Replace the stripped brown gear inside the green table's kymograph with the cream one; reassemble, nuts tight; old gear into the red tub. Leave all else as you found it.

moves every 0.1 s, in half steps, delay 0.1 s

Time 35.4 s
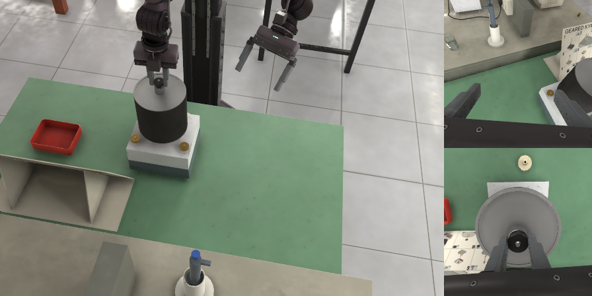C553 R465735479500600500599500490029e414645530 L532716464456564437418500558110e615680561

R497498503500392500500
R497498503500394500500e524474513
R497498503500392500500
R497498503500392500500
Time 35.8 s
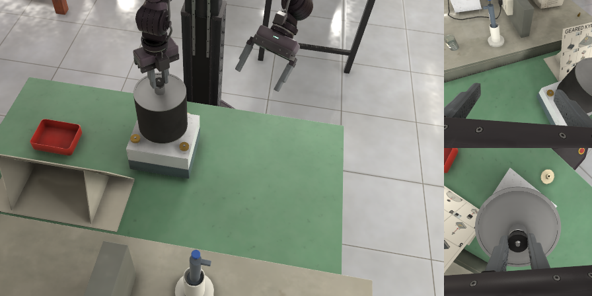C553 R465735479500600500572500569027e418638534 L532716464456564437418500558110e615680561

R497498503500392500500e526476512
R497498503500392500500
R497498503500392500500e515492505
R497498503500394500500e507502498
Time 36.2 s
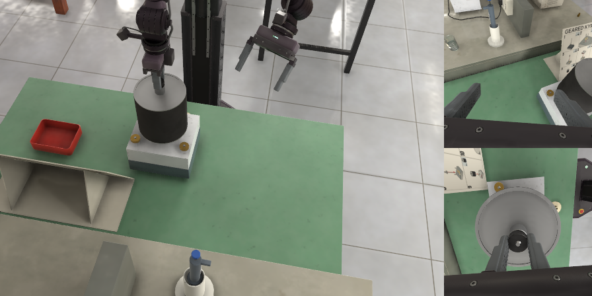C553 R465735479500600500497500600027e422633536 L532716464456564437418500558110e615680561

R496498502500394500500e504504495
R496498502500392500500e504504495
R496498502500392500500e504506495
R496498502500392500500e505504497
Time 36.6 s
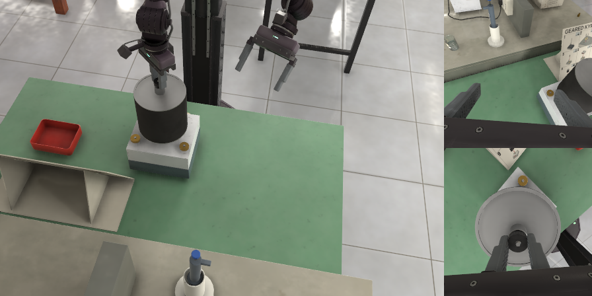C553 R465735479500600500431500572027e422633536 L532716464456564437418500558110e615680561

R496498502500394500500e507502498
R496498502500394500500e507504495
R497498503500392500500e507504495
R497498503500392500500e510502498
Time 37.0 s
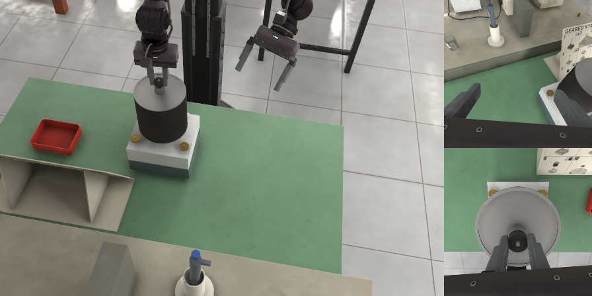C553 R465735479500600500400500498027e422633536 L532716464456564437418500558110e615680561

R497498503502392501500e511500499
R497498503502392501500e508502497
R499498502500394500500e507502495
R499498502500392500500e505504497
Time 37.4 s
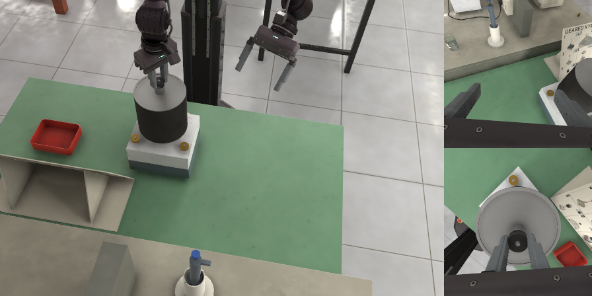C553 R465735479500600500434500425027e422633537 L532716464456564437418500558110e615680561

R497498503500392500500e507504498
R497498503500392500500e507502498
R497498503500392500500e505502497
R497498503500400500511
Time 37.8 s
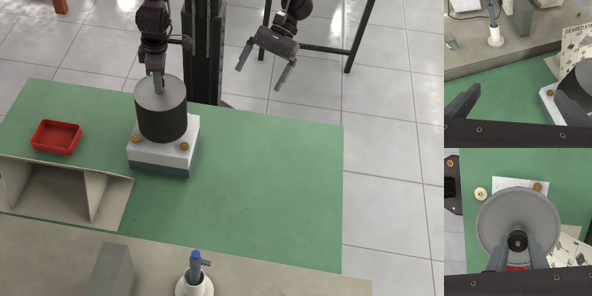C553 R465735479500600500522500402027e422633537 L532716464456564437418500558110e615680561

R497498503500440500500
R497498503500480500500
hold
hold
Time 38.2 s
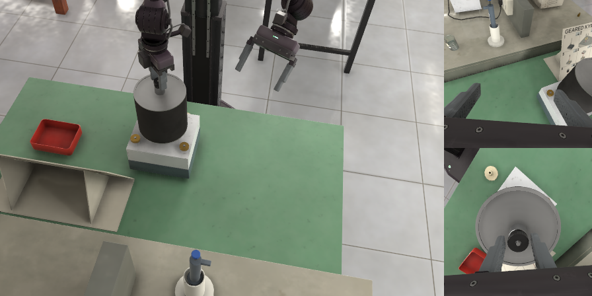C553 R465735479500600500556500417038e423632538 L532716464456564437418500558110e615680561

hold
R500498503500546500500
R500498503500592500500
R497500503500608500500
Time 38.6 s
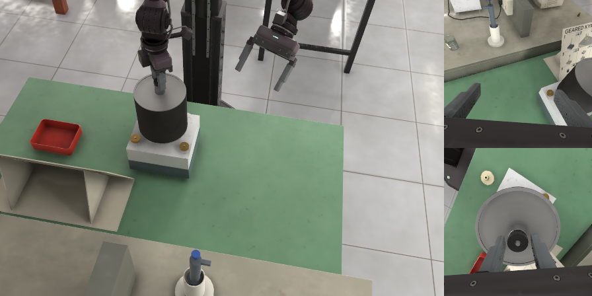C553 R465735479500600500525500403038e421634536 L532716464456564437418500558110e615680561

R497500503499608502500
R499500504499608502500
R499498504498608499500
R497498503498606499500
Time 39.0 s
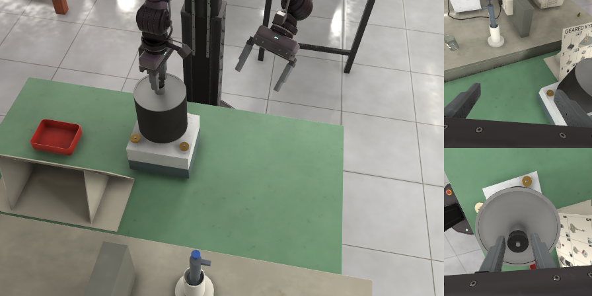C553 R465735479499600500453500412038e418638533 L532716464456564437418500558110e615680561

R497500503500606500500
R499500502500606500500
R499498502500608500500e499516492
R499498504500608500500e504508495
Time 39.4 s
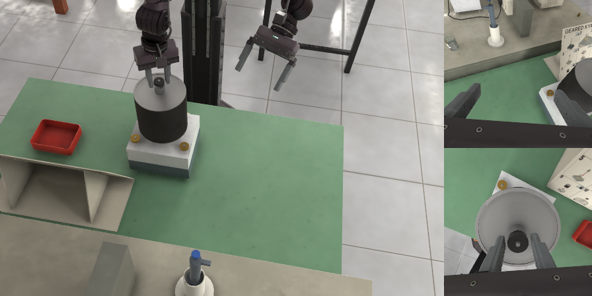C553 R465735478500600500403500475038e414645530 L532716464456564437418500558110e615680561

R499500504500606500500e505502497
R497500503500606500500e505502497
R497498503499608502500e504502498
R499500504499608502500e506502500
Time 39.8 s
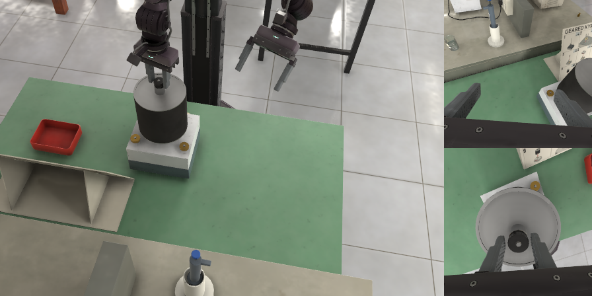C553 R465735479500600500422500563038e414646530 L532716464456564437418500558110e615680561

R499498504498608499500e504502498
R497498503498608499500e504500498
R497498503500608500500e505502497
R499498504500606500500e508504497
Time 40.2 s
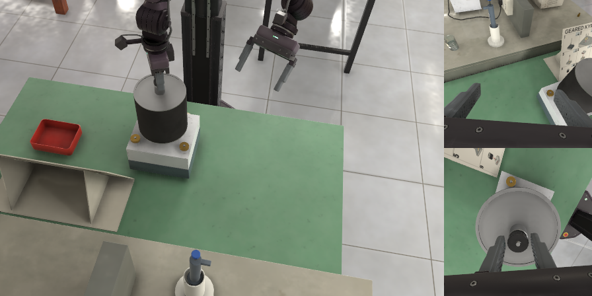C553 R465735479499600499484500599038e413645530 L532716464456564437418500558110e615680561

R499500502500606500500e507502498
R499500502500608500500e505504497
R497498503498608499500e504500498
R497498503498608499500e504502498
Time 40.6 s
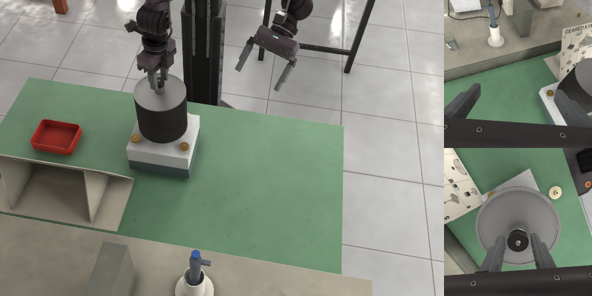C553 R466735478499600500570501571038e414645530 L532716464456564437418500558110e615680561

R499498504500608500500e505504497
R499500504500606500500
R497500503500600500500e497520492
R497498503498562499500
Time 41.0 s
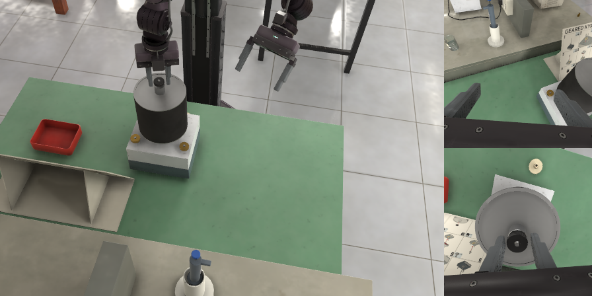C553 R465735479499600500600501498038e413648529 L532716464456564437418500558110e615680561

hold
R499498504500502500500
R499500504500500500478
hold
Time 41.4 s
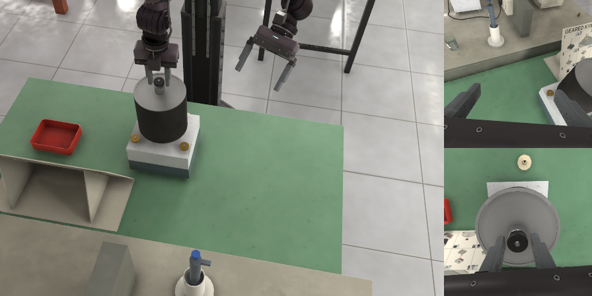C553 R466735479499600500599501489038e413648529 L532716464456564437418500558110e615680561

hold
hold
hold
hold
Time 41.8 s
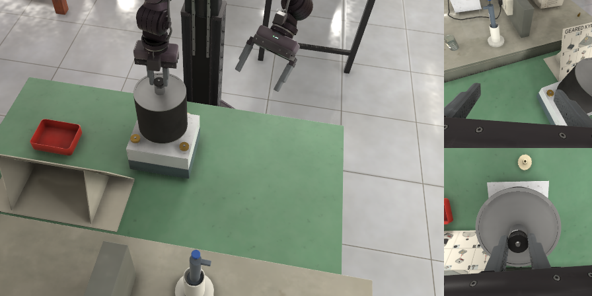C553 R465735479499600500599501489028e413648529 L532716464456564437418500558110e615680561

R500498503500492500500
R500498503500454500500
R500498503501412498500
R500498503501394498500e516474509
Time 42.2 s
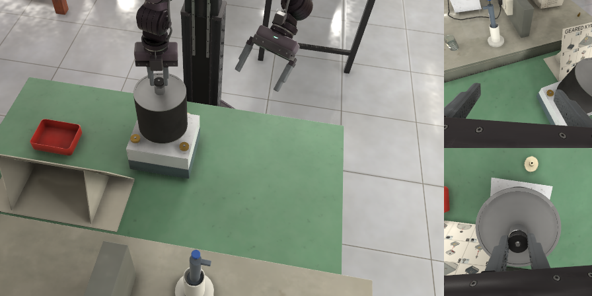C553 R465735479499600500597501524027e413647530 L532716464456564437418500558110e615680561

R500498503500392500500
R500498503500394500500
R500498503500394500500e521476510
R500498503500392500500
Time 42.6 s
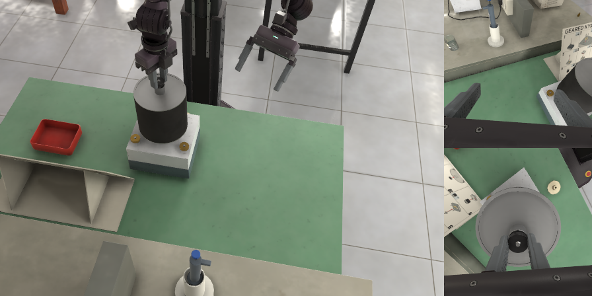C553 R465735479500600499557501582027e416642532 L532716464456564437418500558110e615680561

R500498503502392501500
R500498503502392501500e526476512
R500498503500392500500
R500498503500392500500
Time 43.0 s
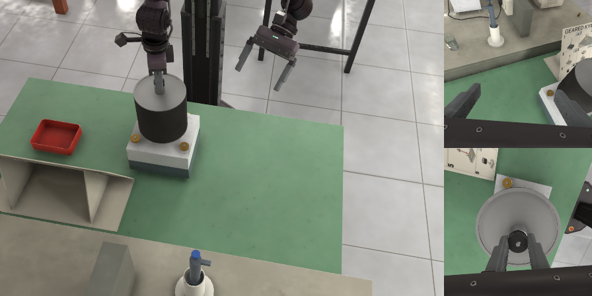C553 R465735479500600499467501594027e421634536 L532716464456564437418500558110e615680561

R500498503502392501500e515494505
R500498503502394501500e508502499
R500498503502394501500e505502497
R500498503500392500500e502504494
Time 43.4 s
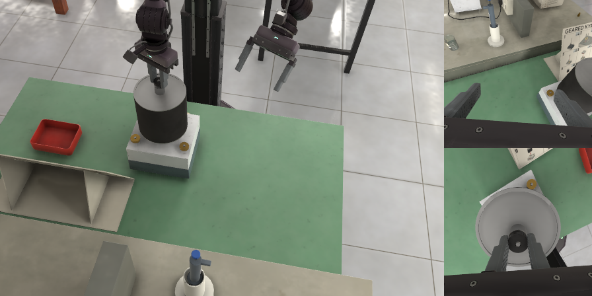C553 R465735479500600500413500548027e422633537 L532716464456564437418500558110e615680561

R499498504500392500500e503504497
R499498504502392501500e507504498
R499498504502394501500e507502498
R499498504500394500500e505502497
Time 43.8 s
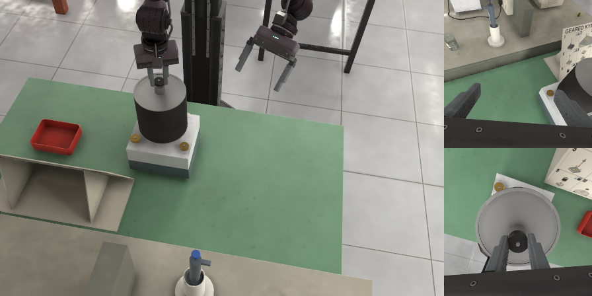C553 R465735479500600500409500458027e422633537 L532716464456564437418500558110e615680561

R499498504500392500500e505504497
R499498504500392500500e507502498
R499498504500394500500e505504497
R500498503500394500500e504504495
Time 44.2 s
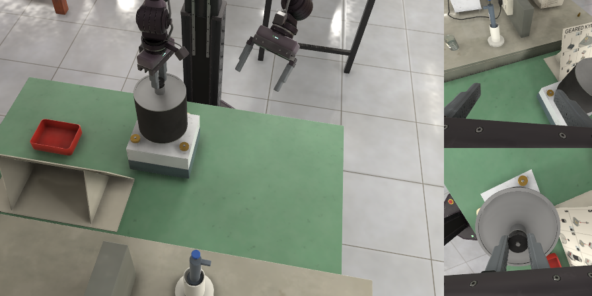C553 R465735479500600500460499408027e423633537 L532716464456564437418500558110e615680561

R500498503500392500500e504504495
R499498504500392500500e504504495
R499498504502400501511e507502498
R499498504502438501500
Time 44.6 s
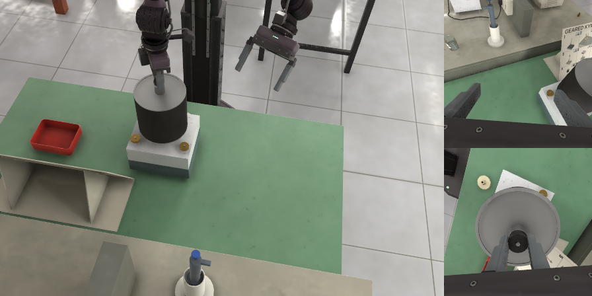C553 R465735479500600499540500408027e422633537 L532716464456564437418500558110e615680561

hold
R500498503500498500500
hold
R497498503
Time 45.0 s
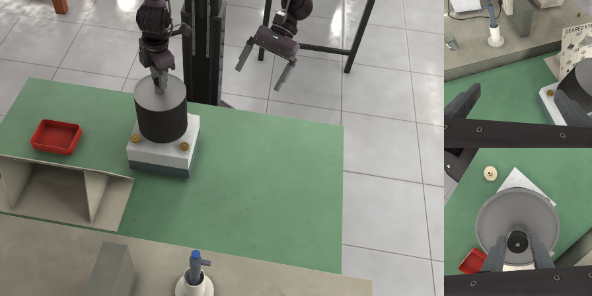C553 R466735479500600499556499417038e423632537 L532716464456564437418500558110e615680561

hold
hold
hold
R497498503500546500500
R497498503500592500500
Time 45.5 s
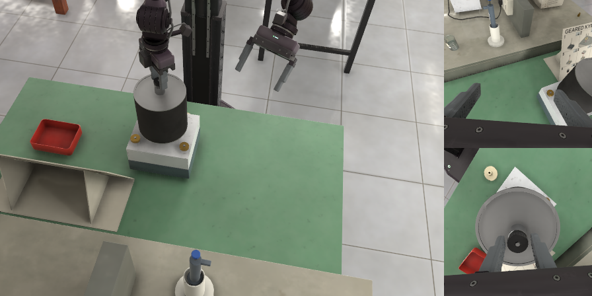C553 R466735479499600500552500414038e423632537 L532716464456564437418500558110e615680561

R497500503500606500500
R497500503500608500500
R497500503500608500500
R497498503500608500500
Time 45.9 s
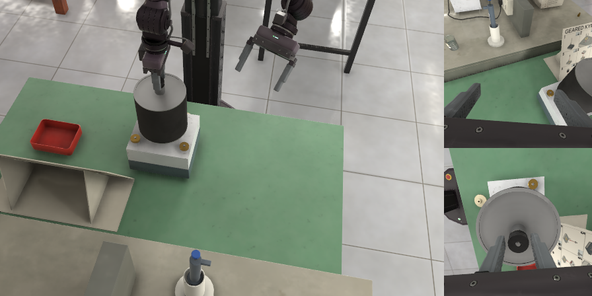C553 R466735479500600500472500404038e418638534 L532716464456564437418500558110e615680561

R499498502500606500500
R497498503500606500500
R497500503500608500500e495524488
R497500503500606500500e504508495
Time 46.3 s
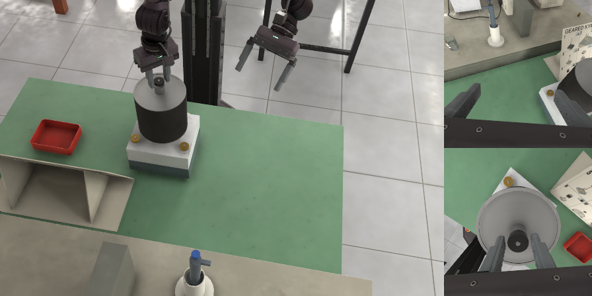C553 R465735479500600501410500456038e414644531 L532716464456564437418500558110e615680561

R499498504499606502500e505504497
R499498504499608502500e505504497
R497500503500608500500e505502497
R497500503500606500500e504504495
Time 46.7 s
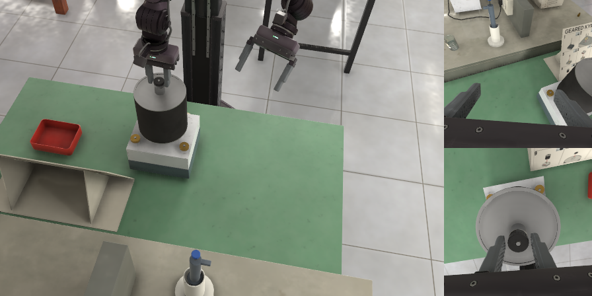C553 R465735479500600500407500537038e414645530 L532716464456564437418500558110e615680561

R497498503500606500500e505502497
R497498503500608500500e504502498
R497498503500608500500e504502498
R499500504500608500500e507502498
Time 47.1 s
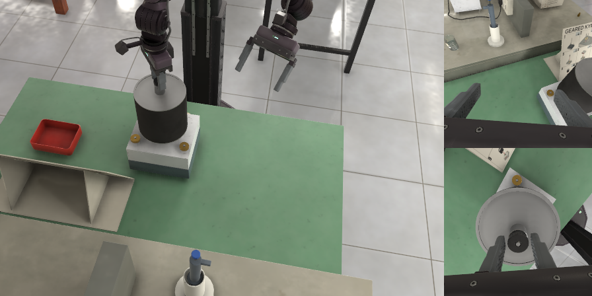C553 R465735479500600500474500597038e413645530 L532716464456564437418500558110e615680561

R499498504500606500500e505504497
R497498503500606500500e505502497
R497498503500608500500e505502497
R497500503500608500500e508502497
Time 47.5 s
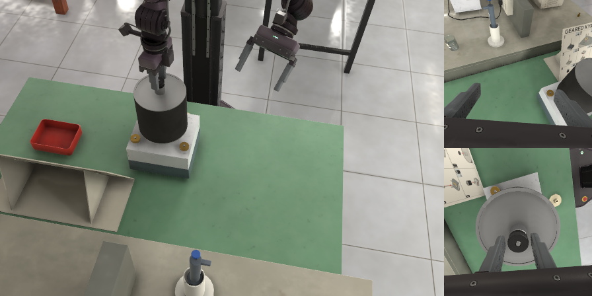C553 R465735479500600500545500589038e413645530 L532716464456564437418500558110e615680561

R497500503500608500500e508502497
R499498502500606500500e504506495
R499498502500606500500
R497498503500600500500e501514493
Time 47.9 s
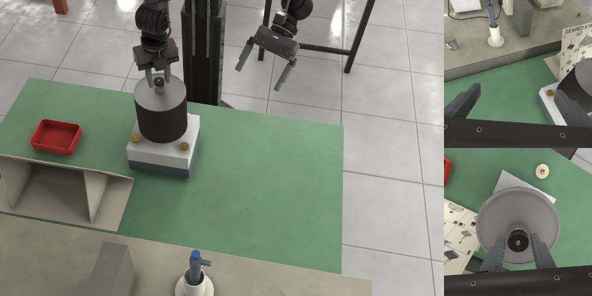C553 R465735478500600500596500527038e413646530 L532716464456564437418500558110e615680561

R497500503500562500500
R499498504500520500500
hold
R499498504500500500478
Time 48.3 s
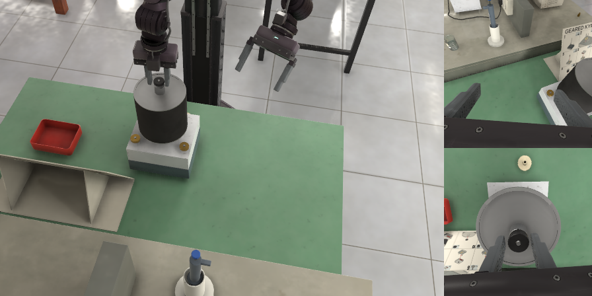C553 R465735479500600500599500489038e413648529 L532716464456564437418500558110e615680561

hold
hold
hold
hold
hold
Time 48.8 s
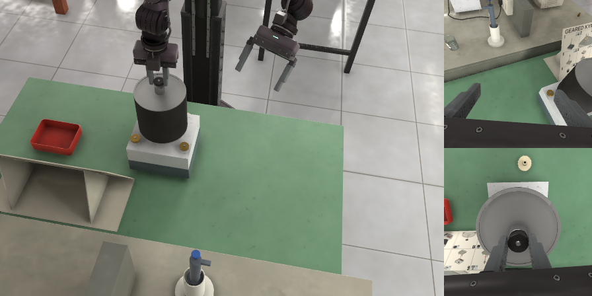C553 R465735479500600500599500489028e413648529 L532716464456564437418500558110e615680561

R497498503500492500500
R497498503500454500500
R497498503498412499500e515478507
R497498503498396499500
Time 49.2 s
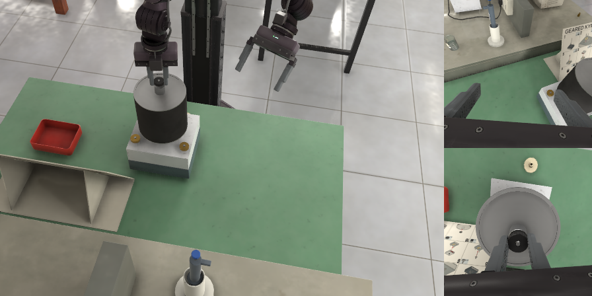C553 R465735479500600500599500514028e413647530 L532716464456564437418500558110e615680561

R497498503500394500500
R497498503500392500500e523476510
R497498503500392500500
R497498503500394500500
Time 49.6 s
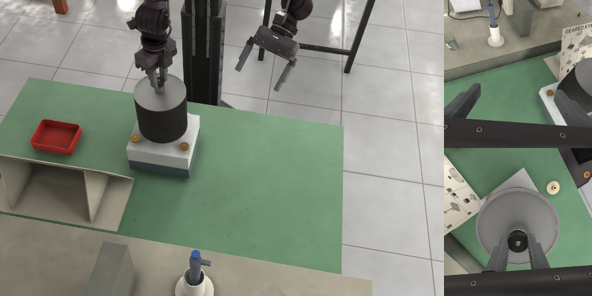C553 R465735479500600500556500583027e416641532 L532716464456564437418500558110e615680561

R497498503500394500500e525474511
R497498503500392500500
R497498503500392500500
R497498503500392500500e518490507
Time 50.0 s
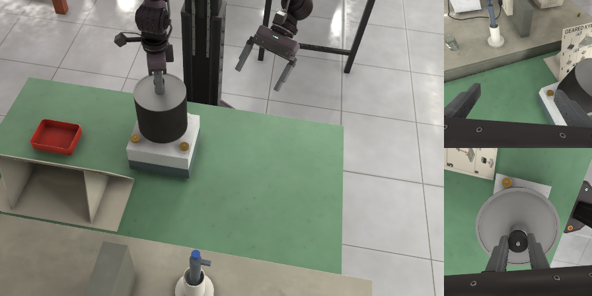C553 R465735479500600500476500597027e420635535 L532716464456564437418500558110e615680561

R497498503500392500500e507500501
R497498503500394500500e504502498
R497498503501394498500e501504496
R497498503500392500500e503504497
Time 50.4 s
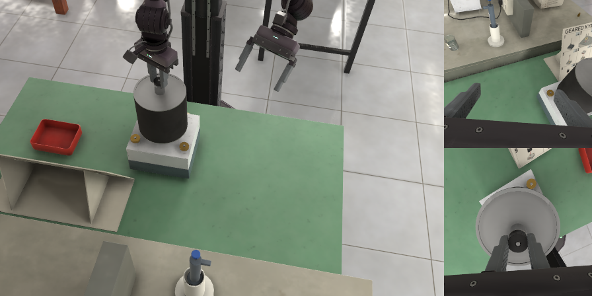C553 R465734479500600500412500548027e422633536 L532716464456564437418500558110e615680561

R497498503498392499500e504502498
R497498503501392498500e504502498
R497498503500392500500e505502497
R497498503500394497500e504500498
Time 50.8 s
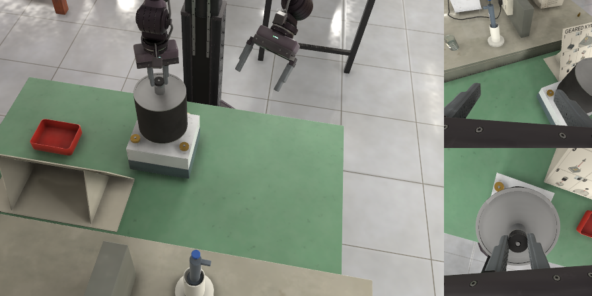C553 R465734479499600500406500467027e422633536 L532716464456564437418500558110e615680561

R497498503501394498500e506500500
R497498503500392500500e504504498
R497498503501392498500e500508494
R497498503501392498500e501506496
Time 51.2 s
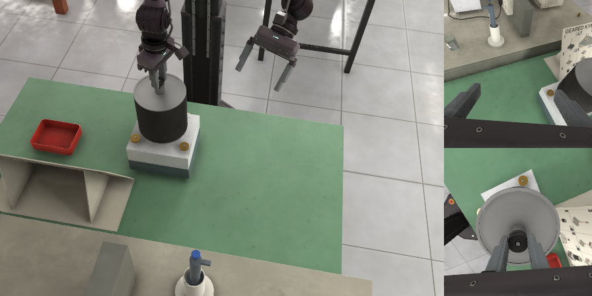C553 R465734479500600500460500408027e422633537 L532716464456564437418500558110e615680561

R497498503500392500500e507500498
R497498503500392500500e508500499
R496498502501400498511e504504495
R496498502500440500500
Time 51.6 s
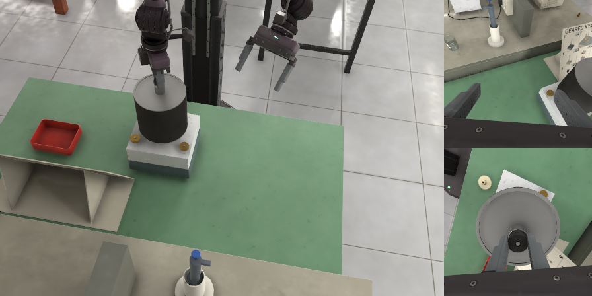C553 R465734479500600500541500409027e422633537 L532716464456564437418500558110e615680561

R496498502500480500500
hold
hold
hold
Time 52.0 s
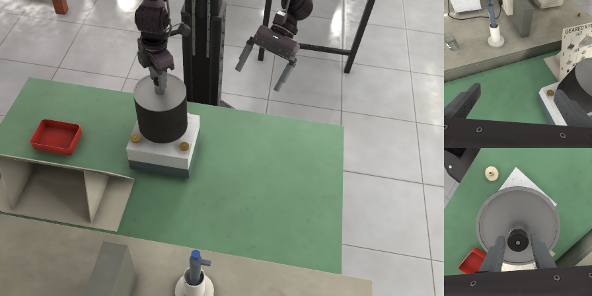C553 R465734478500600500556500417038e422633537 L532716464456564437418500558110e615680561

hold
hold
hold
R499500504500546500500
R499500504500592500500
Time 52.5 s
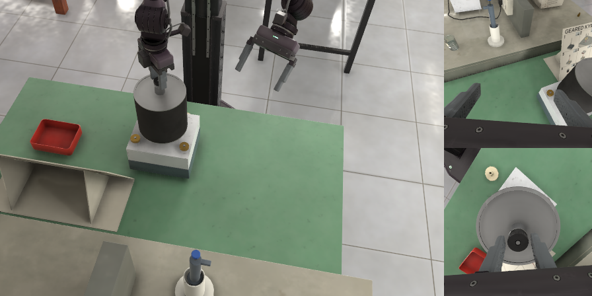C553 R465734478500600500556500417038e422633537 L532716464456564437418500558110e615680561

R497498503500606500500
R499498502500608500500
R499500502500608500500
R499500504500606500500
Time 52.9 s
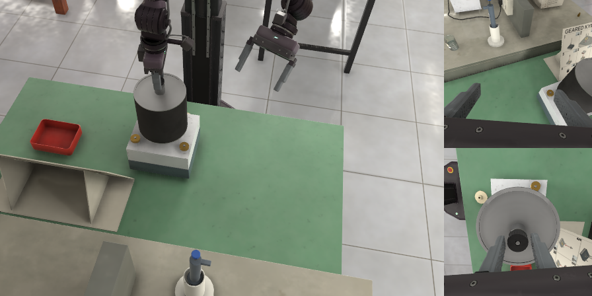C553 R465734478500600500483501402038e418638534 L532716464456564437418500558110e615680561

R499498504499608502500
R497498503499608502500
R497500503500608500500e494524489
R497500503500606500500e500512494
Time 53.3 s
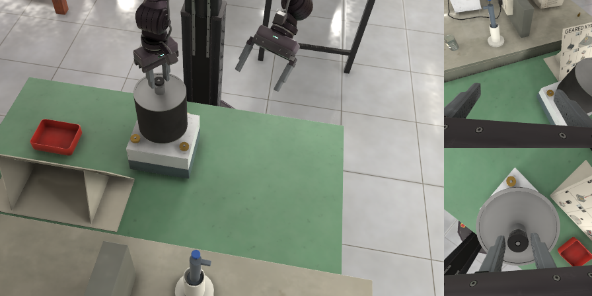C553 R465734479500600500415500447038e414644531 L532716464456564437418500558110e615680561

R499498504500606500500e507502498
R500498503500608500500e505504497
R499498504500608500500e507500498
R497500503500608500500e506498500
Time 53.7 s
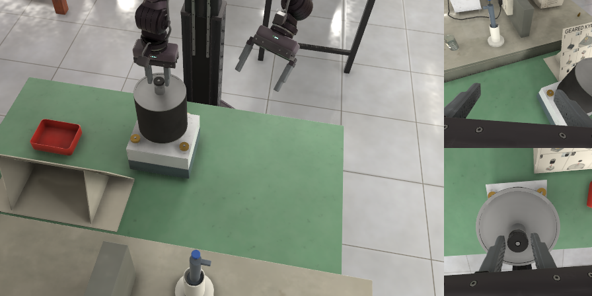C553 R465734479500600500407500537038e413645530 L532716464456564437418500558110e615680561

R497500503500606500500e505502497
R497500503500606500500e505502497
R497498503500608500500e505504497
R499498504500608500500e507500498
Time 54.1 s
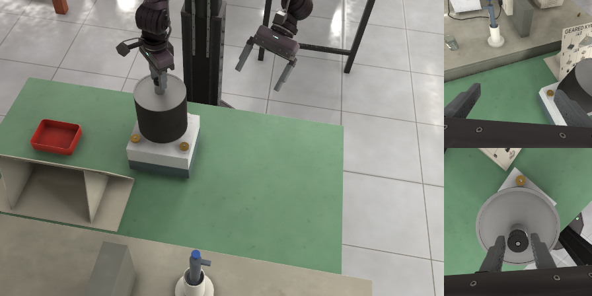C553 R465734479500600500455500589038e413645530 L532716464456564437418500558110e615680561

R500498503500608500500e507502498
R500498503500606500500e507502498
R497500503500606500500e504502498
R497498503500608500500e503504497
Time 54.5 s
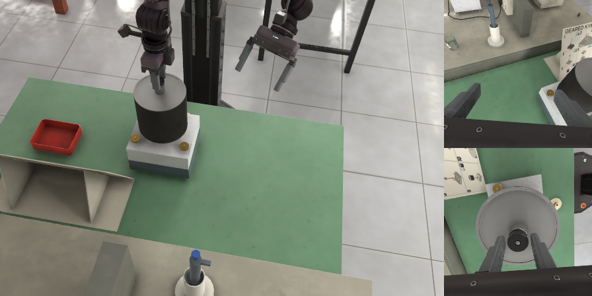C553 R466734479500600500535500594038e414645530 L532716464456564437418500558110e615680561

R497498503500608500500e504502498
R497498503500608500500e503506497
R499500504500608500500e501508496
R499500504498600499500e501506496
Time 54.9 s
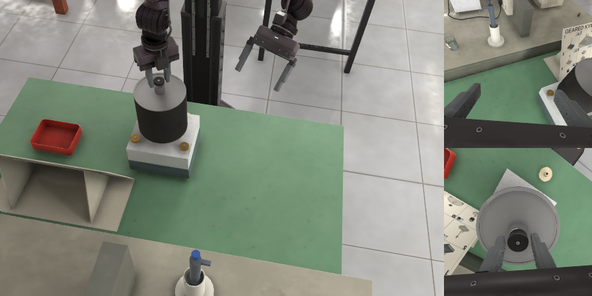C553 R465734479500600500593500537038e414646530 L532716464456564437418500558110e615680561

R497498503498560499500
R497498503500520500500
hold
R499500504500500500478
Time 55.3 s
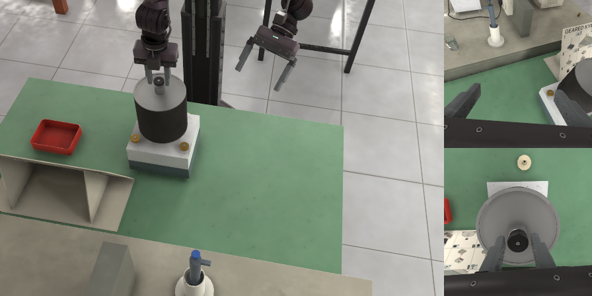C553 R465734479500600500599500489038e413647530 L532716464456564437418500558110e615680561

hold
hold
hold
hold
